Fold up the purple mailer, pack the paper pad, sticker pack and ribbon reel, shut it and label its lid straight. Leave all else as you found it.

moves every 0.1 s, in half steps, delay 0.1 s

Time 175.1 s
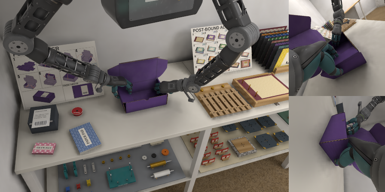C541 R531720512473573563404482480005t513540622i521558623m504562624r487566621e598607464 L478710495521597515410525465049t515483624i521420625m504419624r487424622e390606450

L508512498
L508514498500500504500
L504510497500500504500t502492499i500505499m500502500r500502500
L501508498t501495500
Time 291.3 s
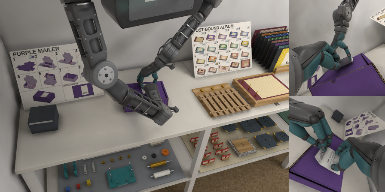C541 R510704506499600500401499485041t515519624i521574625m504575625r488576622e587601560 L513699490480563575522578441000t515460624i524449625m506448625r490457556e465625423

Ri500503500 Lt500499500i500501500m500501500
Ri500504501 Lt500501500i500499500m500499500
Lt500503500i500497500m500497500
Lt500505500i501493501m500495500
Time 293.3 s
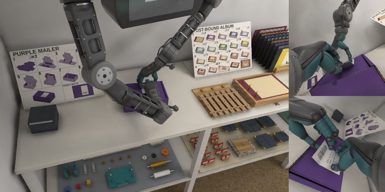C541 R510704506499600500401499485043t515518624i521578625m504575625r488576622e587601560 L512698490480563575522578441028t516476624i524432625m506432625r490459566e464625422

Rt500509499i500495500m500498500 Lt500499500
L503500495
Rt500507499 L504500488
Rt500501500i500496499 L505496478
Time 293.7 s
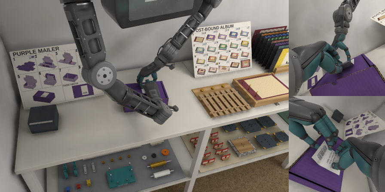C541 R509704506499600500401499485034t515526624i521576625m504573625r488576622e587601560 L512698490479563575522578441029t516476625i524432625m506432625r490459566e464625422

Rt499492501i501500500m500502501 L503488468t499499500
Rt499491501i500501500m500504501 L493478449496502500500t499498500e466492462
Rt497489501 L485474438494504499500
R499500497500500500500t496490501m499504501 L499500497500500500500
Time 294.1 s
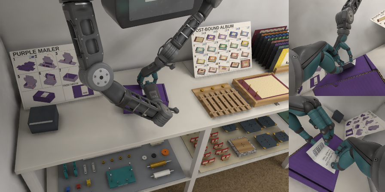C541 R510703505499600499401499485037t518522624i522574625m504574625r488576622e587601560 L511695483480564574522577440031t517478625i524432625m506432625r490459566e462624419

Rt495492501i499501501
Rm500501500
Rt500501500m500499500
Rt501503500i500501500
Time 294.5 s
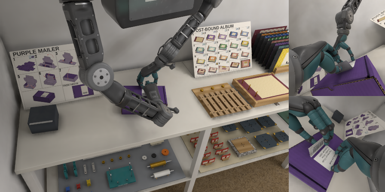C541 R510703505499600499401499485047t513513625i521574626m504577626r488576622e587601560 L512696485480563575522577440027t515475625i524432625m506432625r490459566e462624419

Rt502505500
R501506503t502505500 L478494482494504499500
R501512507 L445482455487510500500
R501516507503502499500t502505499 L417474434480516499500
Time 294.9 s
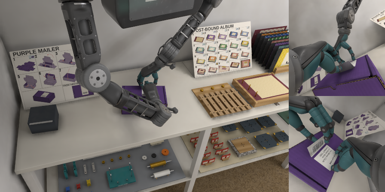C541 R510703505500600499401499484045t514516625i521576626m504576626r488576622e587601560 L509695482481566573521575438027t515475625i524432625m506432625r490459566e459624417

R501514507 L410474443479516498500
R502514505t500506499 L408482460480516499500e374458456
L408486469480516499500e381454473
Rt500507500 L405488470480516499500
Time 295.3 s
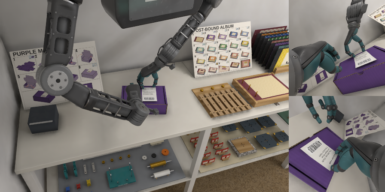C541 R510704505500600500401500485045t515516624i521576625m504575625r488576622e587601560 L488691471491578563512563423027t515475625i524432625m506432625r490459566e426613402

Rt500508500i500499500 L406486468480516499500
L413488472482514500500
Rt500509499m500499500 L446492483488510501500
L480496494
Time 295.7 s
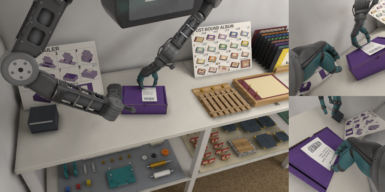C541 R510704505500600500401500485045t515516625i521576626m504575625r488576622e587601560 L473689465497585553505553415027t515475625i524432625m506432625r490459566e410603399

Rt500510499
hold
R502512505
R502502505
R502492501502504501500i500498500m500499501
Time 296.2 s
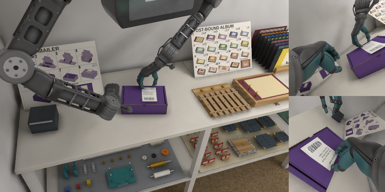C541 R510704506500600500401500485041t515519624i521576626m504575625r488576622e587601560 L472688465497585553504553415027t515475625i524432625m506432625r490459566e408601399

R505490473500518500500t500502500m500500501
R511490440500532500500t500496501i500500499e524534451 L500500500
R509496428500526500500t500494501i500501500e513538450
R502500440m500500499e499530463
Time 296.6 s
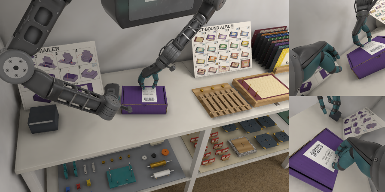C541 R511702500500600500400500497035t515524624i521574625m504575626r488576622e591604555 L472688465497585553504553415027t515475625i524432625m506432625r490459566e408601399

R498512465e492522477
R501520480e491516486
R502506492
R502486488
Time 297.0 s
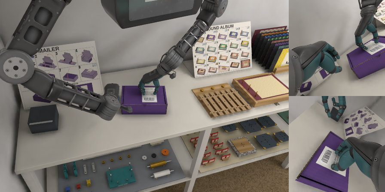C541 R512704491500600500400500502041t515519625i521575625m504575625r488576622e590609549 L472688465497585553504553415027t515475625i524432625m506432625r490459566e407601399

R501482464
R501488446
R501504455
R501516478
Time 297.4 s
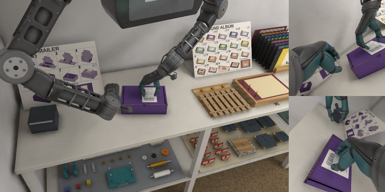C541 R512702483500600500400500502041t515519625i521575625m504575625r488576622e589612545 L472688465497585553504553415027t515475625i524432625m506432625r490459566e407601399

R499522493
R499520497e490506497
R499512502e492502502
R503512504m500501501
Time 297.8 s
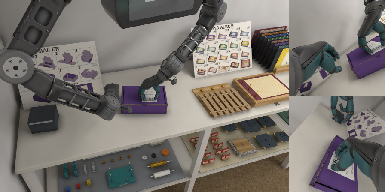C541 R512705481500600500400500502042t515518625i521575625m504574625r488576622e588614544 L472688465497585553504553415027t515475625i524432625m506432625r490459566e408601399

hold
hold
R515476506501500503500t501488500i500513500m500514501r500511500 L486498501500506500500t500511499i500488500m500488500
R530446507500502504500t501476499i500526499m500523501r500516501 L471494503498512499500t500523499i500477500m500479500
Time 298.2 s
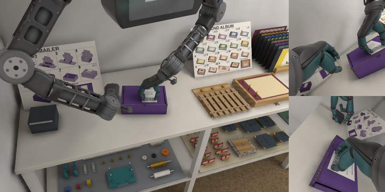C541 R512704482500600500400500502042t515518625i521575625m504575625r488576622e588614544 L472688465498585553504553415028t515475625i524432625m506432625r490459566e408601399

R555442511500506509500t500479499i500520499m500521499r500516500e565454510 L466492505498514499500t500526500i500474500m500477501
R577462516502508513500t500489499i500509499m500510499r500511499e576446502 L469492504498514499500m500482500
R592476519501508514500t500499500e582440496 L470494505498514499500
R592480519501510516500m500499500e576438493 L468494505497514501500
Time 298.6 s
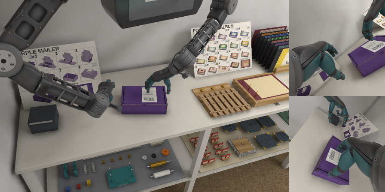C541 R527694485492600501401492506085t515497624i521597625m504597625r488595622e604602545 L464687466504586551494551414082t515502625i524404625m506405626r490459566e398595401

R593480517501510516500 L466492505499514502500
R593480517501510516500e566434483 L466492505500514500500
R594480518501508516500 L468494505498514499500
R588482517501508514500 L470494505498512499500
